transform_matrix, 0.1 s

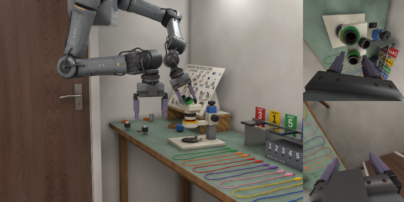R 269 -380 248, 0 0 -100, -96 -27 0, 94. L 434 65 238, 41 0 -91, 91 10 41, 53. Base. Camera 332 -1773 528, -4 99 -16, 100 4 0
right matrix: 0.267 -0.964 -0.002 0.269 -0.964 -0.267 0.000 -0.380 0.000 0.002 -1.000 0.248; gripper: 0.094
left matrix: -0.093 0.907 0.410 0.434 0.995 0.103 -0.003 0.065 -0.045 0.407 -0.912 0.238; gripper: 0.053
base: 0.000 0.000 0.000

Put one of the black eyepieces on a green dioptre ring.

left matrix: -0.084 0.912 0.402 0.425 0.996 0.093 -0.003 0.067 -0.041 0.400 -0.916 0.266
